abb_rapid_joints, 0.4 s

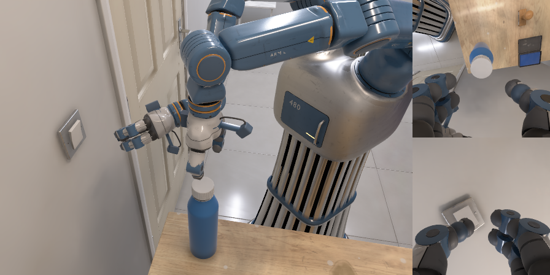R joints -8 70 5 79 27 -57 -97, 744 -61 311, 97 -16 -18, 24 83 50, 18, tips 0 -20 114, 15 21 116, -15 21 116. L joints 1 66 24 40 -42 82 -124, 649 125 345, 0 0 -100, 79 61 0, 61, tips 0 43 115, 15 -41 117, -15 -41 117. Torso joints 423. Camera 923 526 811, -43 -62 -65, -82 57 0
T_ROB_R: MoveAbsJ [-8.0,70.4,4.6,79.3,27.0,-57.3,-96.7], vmax, fine, tool0;
T_ROB_R: g_MoveTo 18.2;
T_ROB_R: Set_thumb [0.0,-20.1,114.1];
T_ROB_R: Set_index [15.5,20.9,115.9];
T_ROB_R: Set_middle [-15.2,20.5,116.2];
T_ROB_L: MoveAbsJ [0.8,66.4,24.3,40.0,-42.2,82.3,-123.8], vmax, fine, tool0;
T_ROB_L: g_MoveTo 60.9;
T_ROB_L: Set_thumb [0.0,42.5,115.4];
T_ROB_L: Set_index [15.0,-40.7,117.1];
T_ROB_L: Set_middle [-15.4,-41.2,116.7];
Set_torso [423.3];

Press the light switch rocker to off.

T_ROB_R: MoveAbsJ [-8.0,76.3,6.7,59.6,43.0,-54.3,-104.5], vmax, fine, tool0;
T_ROB_R: g_MoveTo 9.5;
T_ROB_R: Set_thumb [0.0,-13.9,112.3];
T_ROB_R: Set_index [15.5,15.7,114.6];
T_ROB_R: Set_middle [-15.2,14.8,114.9];
T_ROB_L: MoveAbsJ [0.8,66.3,24.3,40.2,-42.2,82.2,-123.7], vmax, fine, tool0;
T_ROB_L: g_MoveTo 61.4;
T_ROB_L: Set_thumb [0.0,42.8,115.4];
T_ROB_L: Set_index [15.1,-41.1,117.1];
T_ROB_L: Set_middle [-15.3,-41.6,116.7];
